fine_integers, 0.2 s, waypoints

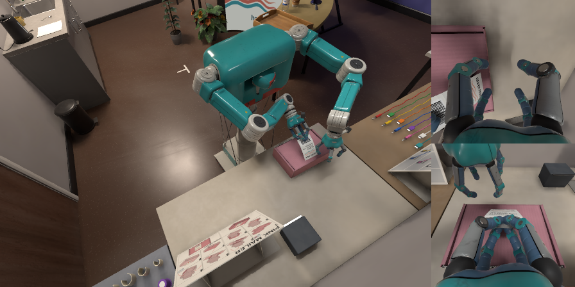R 423 46 147, 88 -7 -47, -38 -69 -62, 1, tips 0 -8 122, 7 0 124, 0 7 122, -7 0 124. L 548 83 136, 21 -2 -98, 74 66 15, 66, tips 0 40 123, 40 0 123, 0 -40 123, -40 0 123. Base. Camera 765 -564 1035, -53 21 -82, 51 85 -11
42269,4567,14738,-22085,9993,-13716,94,0,-753,12237,704,0,12376,0,680,12240,-661,0,12358,54803,8332,13597,12230,26729,1058,6642,0,3991,12304,4020,0,12325,0,-3991,12310,-4004,0,12312,0,0,0

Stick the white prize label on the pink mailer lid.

41514,4599,13351,-22076,10000,-13722,0,0,-337,12019,-306,0,11845,-100,-416,11629,357,0,11744,54803,8330,13598,12230,26729,1057,6649,0,4013,12383,4024,0,12305,0,-4051,12329,-4064,0,12331,-13,0,-3
